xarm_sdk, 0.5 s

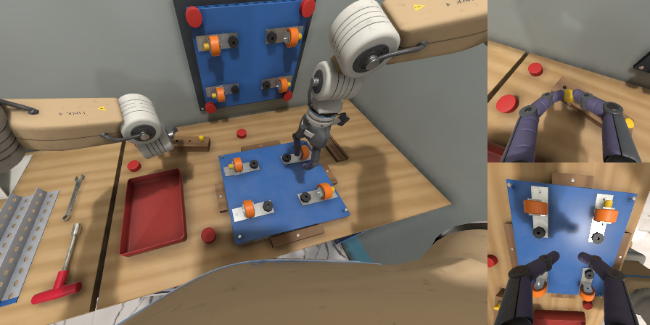R 348 -256 144, 0 0 -100, -100 -4 0, 29, tips 0 -23 146, 0 23 147. L 586 151 103, 75 17 -63, 32 -94 13, 9, tips 0 13 144, 0 -13 145. Base. Camera 92 -19 553, 56 -14 -81, -25 -97 0
right.set_servo_cartesian([347.5, -256.0, 144.5, -179.8, -0.1, -87.6])
right.set_gripper_position(195)
right.move_thumb(0.0, -22.9, 145.6)
right.move_index(0.0, 22.6, 146.5)
left.set_servo_cartesian([585.7, 150.6, 103.3, 168.1, -49.6, 27.9])
left.set_gripper_position(64)
left.move_thumb(0.0, 13.2, 144.0)
left.move_index(0.0, -12.9, 145.1)
base.move(0.0, 0.0, 0.0)

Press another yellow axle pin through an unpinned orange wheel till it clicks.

right.set_servo_cartesian([347.5, -255.6, 144.7, -179.8, -0.2, -87.6])
right.set_gripper_position(192)
right.move_thumb(0.0, -23.0, 145.6)
right.move_index(0.0, 22.9, 146.5)
left.set_servo_cartesian([484.6, 108.2, 89.4, 150.0, -18.3, 50.2])
left.set_gripper_position(0)
left.move_thumb(0.0, -25.0, 116.7)
left.move_index(0.0, 38.7, 98.0)
